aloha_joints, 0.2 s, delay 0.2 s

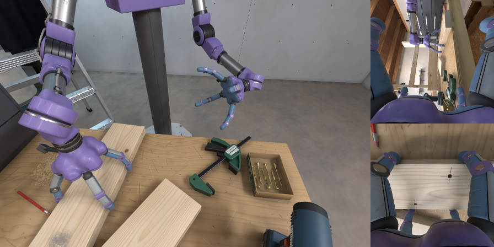R joints 17 33 76 69 -114 -58, 566 -524 766, 4 1 -100, 4 100 1, 188, tips 0 -108 178, 100 -10 180, -8 99 180, -101 9 180. L joints 17 -1 61 126 -115 -20, 538 -23 851, -8 -100 1, -71 5 -71, 195, tips 0 132 164, 131 0 165, 0 -131 165, -132 0 165. Camera 949 -453 1281, -58 42 -70, 60 80 -1
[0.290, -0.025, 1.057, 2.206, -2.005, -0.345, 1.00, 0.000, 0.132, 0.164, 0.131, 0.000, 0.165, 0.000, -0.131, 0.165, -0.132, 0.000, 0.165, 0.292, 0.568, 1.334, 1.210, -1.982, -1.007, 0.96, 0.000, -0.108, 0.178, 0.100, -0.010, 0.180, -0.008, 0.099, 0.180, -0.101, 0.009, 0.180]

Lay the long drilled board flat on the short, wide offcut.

[0.290, -0.025, 1.057, 2.206, -2.004, -0.345, 1.00, 0.000, 0.126, 0.167, 0.123, 0.000, 0.169, 0.000, -0.123, 0.169, -0.124, 0.000, 0.169, 0.213, 0.449, 1.517, 1.148, -2.072, -0.627, 0.61, 0.000, -0.079, 0.184, 0.059, 0.000, 0.184, 0.000, 0.058, 0.184, -0.057, 0.000, 0.184]
